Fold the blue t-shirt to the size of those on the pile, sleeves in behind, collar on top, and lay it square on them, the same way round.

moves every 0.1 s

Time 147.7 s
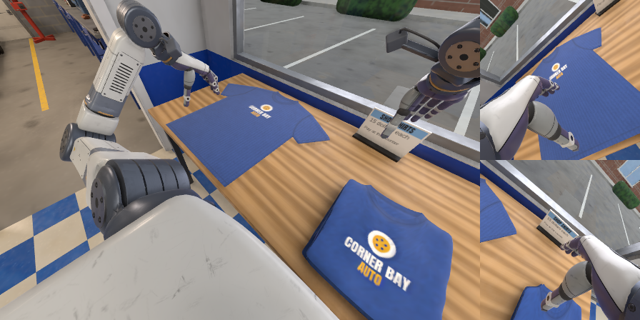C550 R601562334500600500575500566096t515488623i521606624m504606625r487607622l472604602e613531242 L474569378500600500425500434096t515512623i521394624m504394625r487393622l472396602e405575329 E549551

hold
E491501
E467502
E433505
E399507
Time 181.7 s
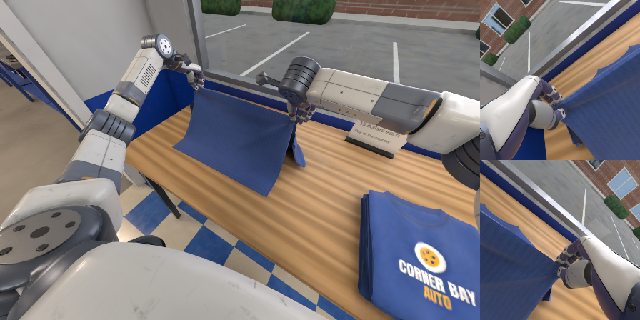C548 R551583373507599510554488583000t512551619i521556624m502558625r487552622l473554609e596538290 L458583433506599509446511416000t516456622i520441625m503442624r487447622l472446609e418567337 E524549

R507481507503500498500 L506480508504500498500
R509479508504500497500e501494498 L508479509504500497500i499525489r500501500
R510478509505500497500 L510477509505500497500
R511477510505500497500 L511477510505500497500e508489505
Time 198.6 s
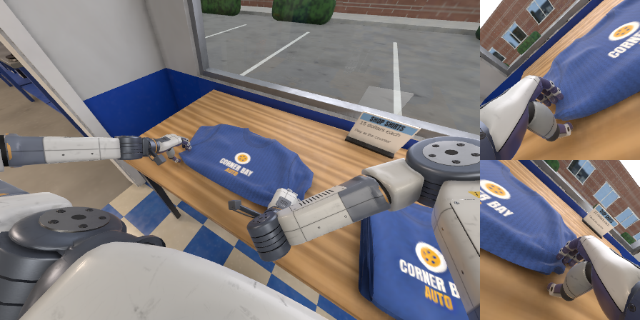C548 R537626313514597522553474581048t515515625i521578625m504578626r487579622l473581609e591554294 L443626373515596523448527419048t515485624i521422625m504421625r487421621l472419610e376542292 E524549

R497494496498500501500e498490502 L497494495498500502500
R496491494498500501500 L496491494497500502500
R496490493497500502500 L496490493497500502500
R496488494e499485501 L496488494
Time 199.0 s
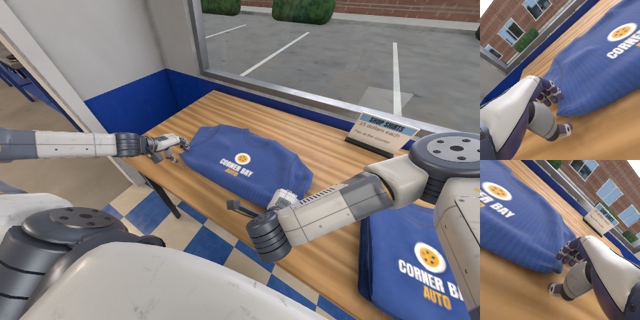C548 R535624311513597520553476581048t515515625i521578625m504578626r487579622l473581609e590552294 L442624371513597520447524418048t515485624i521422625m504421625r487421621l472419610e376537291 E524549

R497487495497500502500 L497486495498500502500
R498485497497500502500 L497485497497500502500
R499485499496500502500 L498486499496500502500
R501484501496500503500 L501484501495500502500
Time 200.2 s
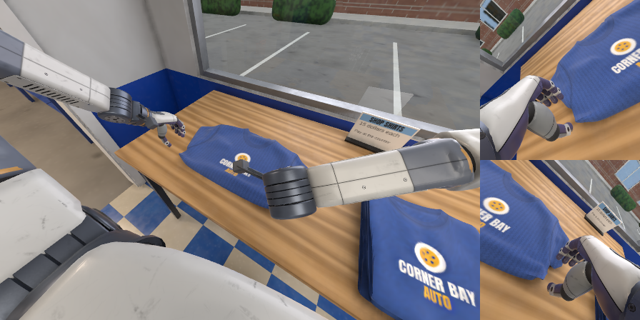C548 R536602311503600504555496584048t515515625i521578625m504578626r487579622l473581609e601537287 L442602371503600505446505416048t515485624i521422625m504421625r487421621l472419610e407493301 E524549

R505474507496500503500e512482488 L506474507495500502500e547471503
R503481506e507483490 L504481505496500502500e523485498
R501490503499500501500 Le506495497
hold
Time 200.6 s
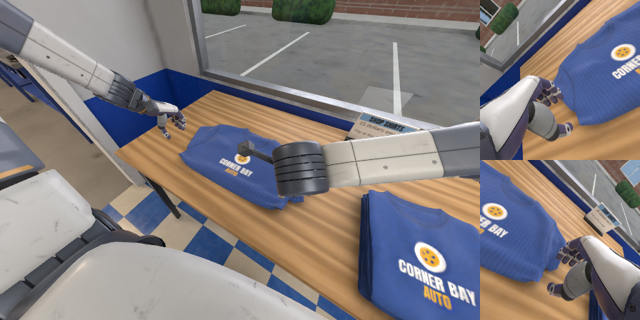C548 R537594313500600500555500584048t515515625i521578625m504578626r487579622l473581609e604531284 L444595373500600500446500416048t515485624i521422625m504421625r487421621l472419610e419485301 E524549

L499500501
hold
hold
hold
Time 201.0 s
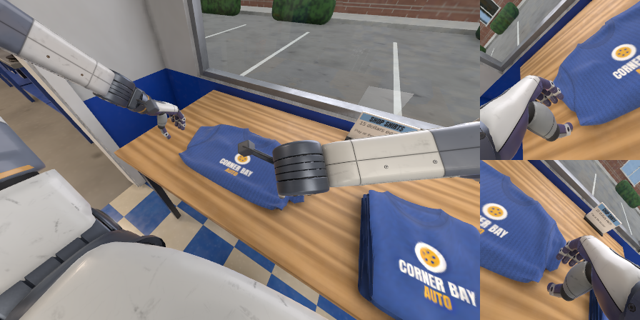C548 R537594313500600500555500584048t515515625i521578625m504578626r487579622l473581609e604531284 L444594373500600500446500416048t515485624i521422625m504421625r487421621l472419610e419485301 E524549

R500498500 L499498499
R500493500e500492500 L499493500e499493500
R500486500e500485500 L500486500e498486500
R500479500e500478500 L500479500e499479501
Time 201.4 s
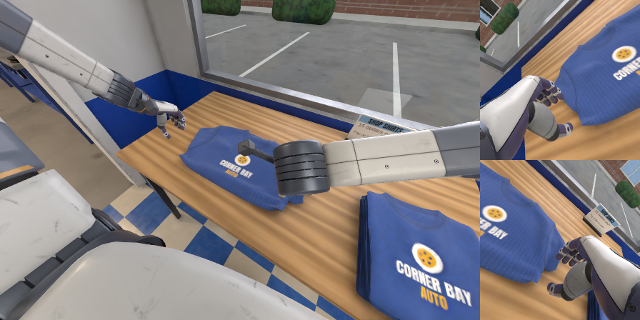C548 R537594313500600500555500584048t515515625i521578625m504578626r487579622l473581609e604532283 L444594373500600500446500416048t515485624i521422625m504421625r487421621l472419610e419486301 E524549

R500474500e500475500 L500474499e503475499
R500470500e500473499 L500471500e505472498
R500472500e500474499 L500473500e503474499
R500474500e500475500 L500474500e500476499
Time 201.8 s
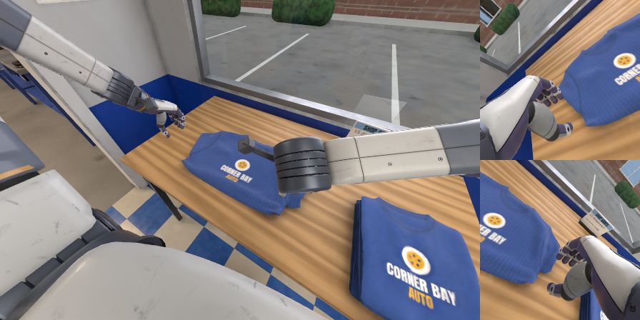C548 R537593313500600500555500584048t515515625i521578625m504578626r487579622l473581609e604530283 L444593373500600500446500416048t515485624i521422625m504421625r487421621l472419610e420484301 E524549

R500476500e500476500 L500475500e499476499
R500477500e500477500 L500476500e499476500
R500478500e500477500 L500477500e500477501
R500477500e500477500 L500478500e500477501
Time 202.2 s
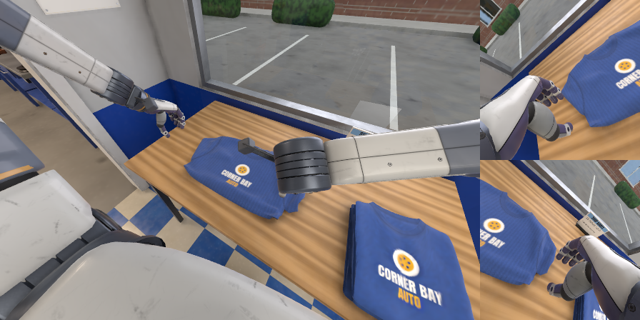C548 R537593313500600500555500584048t515515625i521578625m504578626r487579622l473581609e605531283 L444593373500600500446500416048t515485624i521422625m504421625r487421621l472419610e420485300 E524549

R500477500e500477500 L500478500e500477501
R500476500e500476500 L500476500e500476500
R500476500e500476500 L500476500e500476500
R500476500e500476500 L500476500e500476500
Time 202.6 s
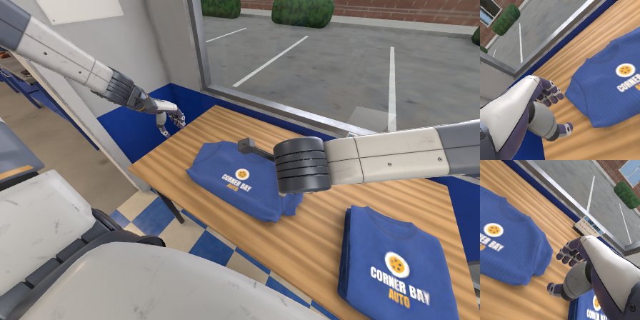C548 R537593313500600500555500584048t515515625i521578625m504578626r487579622l473581609e604531283 L444593373500600500446500416048t515485624i521422625m504421625r487421621l472419610e420485300 E524549

R500476500e500476500 L500476500e500476501
R500479500e500477501 L500479500e497478502
R500484500e500481501 L500484500e494482503
R500491500e500489501 L500492500e495490503
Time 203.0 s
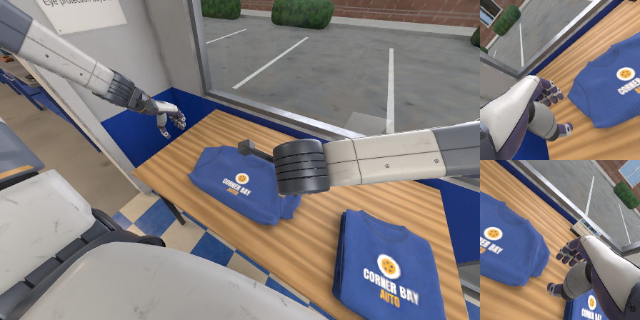C548 R537594313500600500555500584048t515515625i521578625m504578626r487579622l473581609e604532284 L444594373500600500446500416048t515485624i521422625m504421625r487421621l472419610e419486301 E524549

Re500496500 Le498496501
hold
R500500500
hold
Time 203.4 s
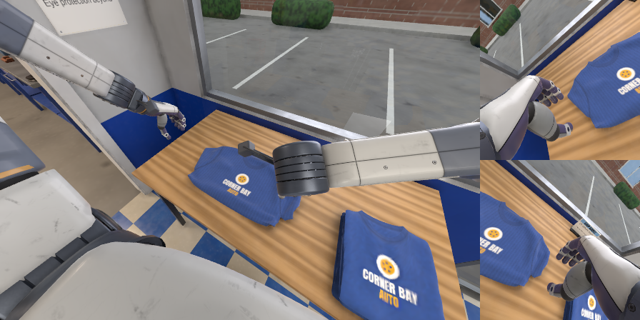C548 R537595313500600500555500584048t515515625i521578625m504578626r487579622l473581609e604531283 L444595373500600500446500416048t515485624i521422625m504421625r487421621l472419610e419486301 E524549

hold
L500499500 B500500502
B500500511
B500500527
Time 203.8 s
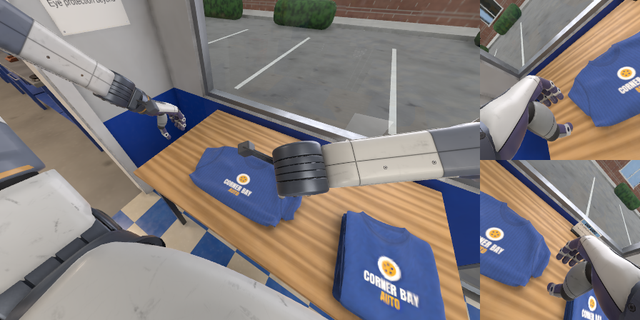C548 R537595313500600500555500584048t515515625i521578625m504578626r487579622l473581609e604531284 L444595373500600500446500416048t515485624i521422625m504421625r487421621l472419610e419486301 E524549

B500500545
B500500559
B500500568
B500500571
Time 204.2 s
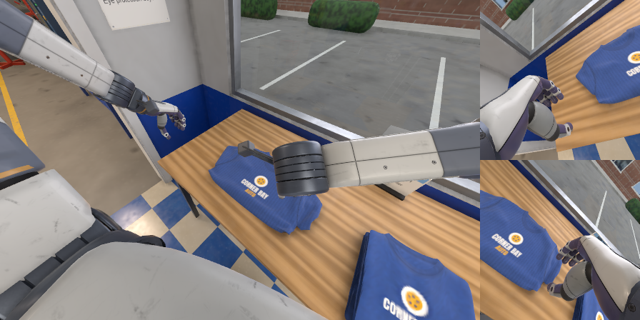C548 R537595313500600500555500584048t515515625i521578625m504578626r487579622l473581609e606531281 L444595373500600500446500416048t515485624i521422625m504421625r487421621l472419610e421486303 E524549

B500500570
B500500561
B500500551
B499500534
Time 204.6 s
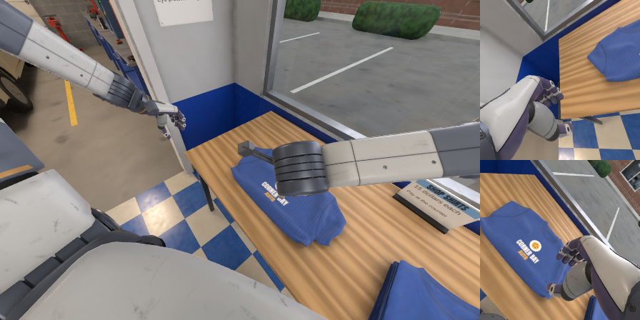C548 R537595313500600500555500584048t515515625i521578625m504578626r487579622l473581609e605531284 L444595373500600500446500416048t515485624i521422625m504421625r487421621l472419610e419486301 E524549

B499500517
hold
hold
hold
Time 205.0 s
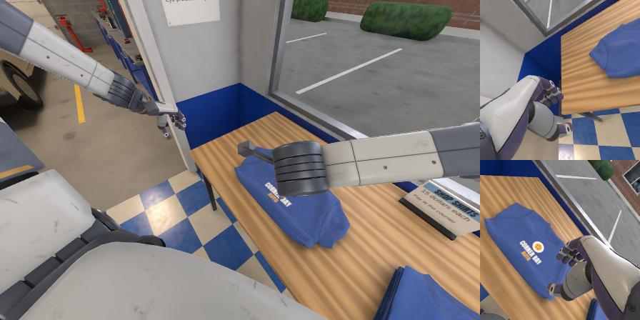C548 R537595313500600500555500584048t515515625i521578625m504578626r487579622l473581609e604531284 L444595373500600500446500416048t515485624i521422625m504421625r487421621l472419610e419486301 E524549

hold
hold
hold
hold
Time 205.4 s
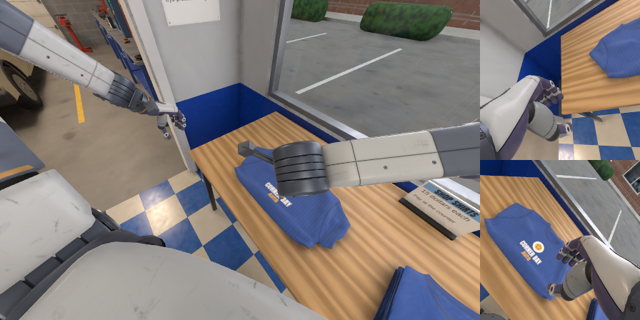C548 R537595313500600500555500584048t515515625i521578625m504578626r487579622l473581609e605531284 L444595373500600500446500416048t515485624i521422625m504421625r487421621l472419610e419486301 E524549

hold
hold
R500501500
R498503498498500501500
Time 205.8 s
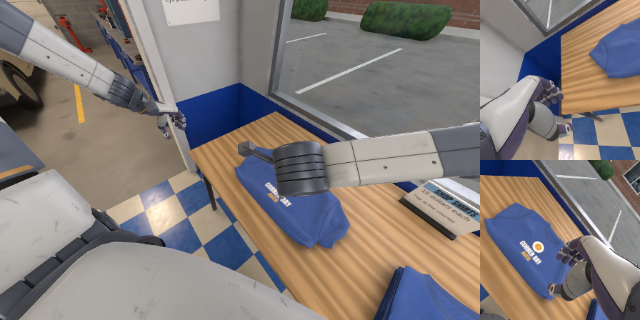C548 R537595313500600500555500584048t515515625i521578625m504578626r487579622l473581609e604531284 L444595373500600500446500416048t515485624i521422625m504421625r487421621l472419610e419486301 E524549

R497506496496501503500
R496509493493502505500e502505500
R495513490490503507500e504506499
R492516486487504509500e502508500
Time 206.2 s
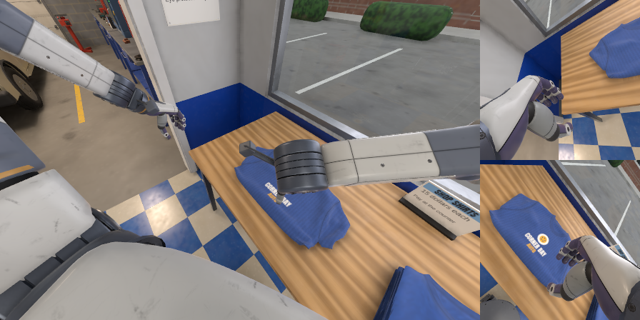C548 R535598311494600492556510582048t515515625i521578625m504578626r487579622l473581609e605533284 L444595373500600500446500416048t515485624i521422625m504421625r487421621l472419610e419486301 E524549

R489518483484505511500e503511500
R486518480481506513500e504514500
R483518478479508515500e507515499
R480516475477509517500e506518499
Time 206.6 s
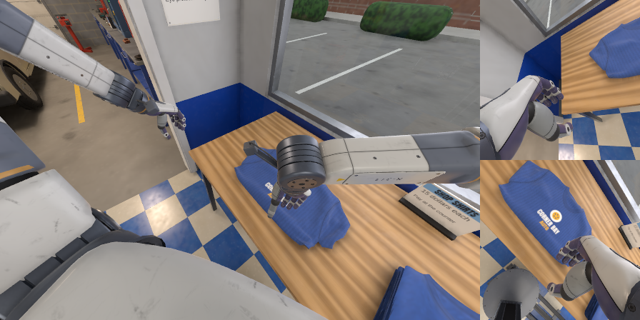C548 R529605301474591468558541570048t515515625i521578625m504578626r487579622l473581609e607538284 L444595373500600500446500416048t515485624i521422625m504421625r487421621l472419610e419486301 E524549

R476514474475512519500e508518498
R472510473473514522500e508522497
R469504475472516523500e507523497
R465497478470518525500e508524496
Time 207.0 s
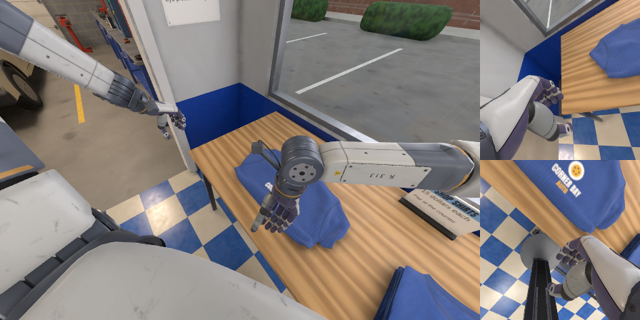C548 R516608291444564448552576539048t515515625i521578625m504578626r487579622l473581609e609546283 L444595373500600500446500416048t515485624i521422625m504421625r487421621l472419610e419486301 E524549

R463490483469521526500e508526496
R462483490467524527500e510527493
R462476499467527528500e507528493
R464470510466529528500e507529492
